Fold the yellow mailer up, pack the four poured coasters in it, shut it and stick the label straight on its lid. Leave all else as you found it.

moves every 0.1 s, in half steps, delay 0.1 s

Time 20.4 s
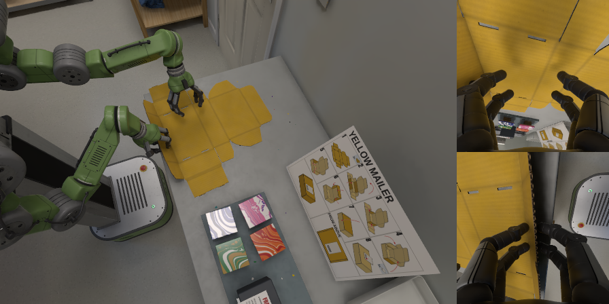C568 R442711343529595511412531465007t518489645i518512645m482510645r482489645e383676276 L466702384519590461573513567072t519543647i518455647m482459647r482541647e381650385

R500502500 L513486579475432515500t500498500
L512484576476434513500i500502500
Rm500501500 L512484576476434513500
L514484575476434513500
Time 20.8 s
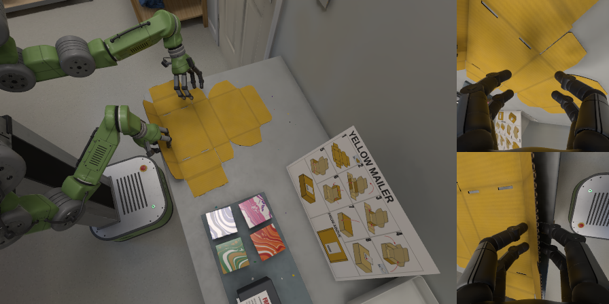C568 R442712343529595511412531465013t518485647i518514646m482514647r482485647e383676276 L470699401530585457531534589066t519541647i518459647m482459647r482541647e383648392

L519490569473434513500
L529494562471436513500
L543502547466440515500
L556508535463442515500
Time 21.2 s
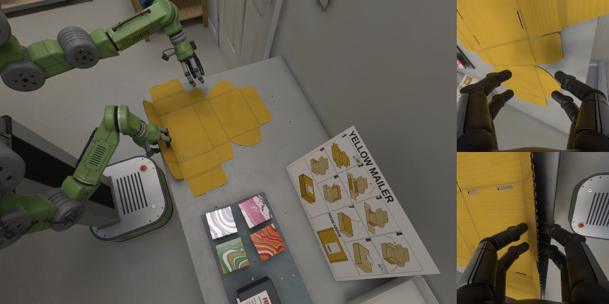C568 R442712343529595511412531465013t518485647i518514646m482514647r482485647e383676276 L477698414541579455485555582066t519541647i518459647m482459647r482541647e387645399

Re500498500 L564514526459444513500e539506532
L563516519461448512500e536508529
Re501500501 L540510511476466507500e523504517
hold
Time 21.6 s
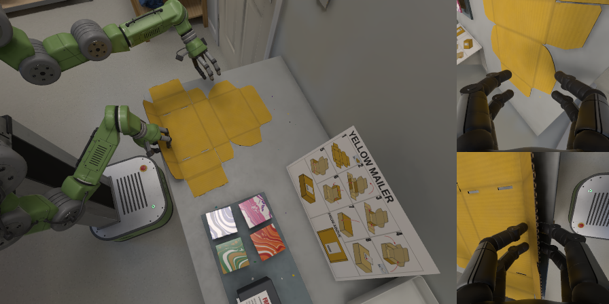C568 R442712343529595511412531465013t518485647i518514646m482514647r482485647e383676276 L489701419551571451455570555066t519541647i518459647m482459647r482541647e394645405

hold
L497498494501500499500
Rt500504500i500498500m500497500r500503500 L499500496
Rt500506500i500496500m500495500r500505500 L500510497
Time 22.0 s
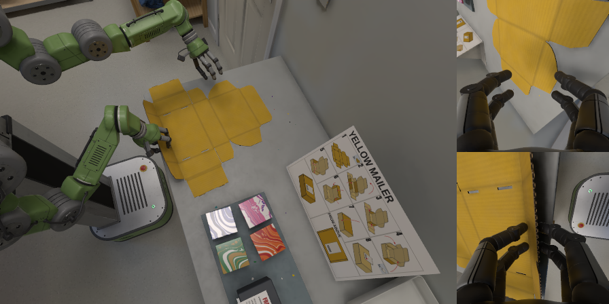C568 R442712343529595511412531465011t518486647i518514646m482514647r482486647e383676276 L489701419551571452455570555066t519541647i518459647m482459647r482541647e394646405

Rt500506500i500495500m500495500r500505500 L500522497
Ri500495500m500494500r500505500 L501526496
Rt500500499i500495500m500494500r500505500 L500526494
Ri500495500m500499499r500505500 L499526496
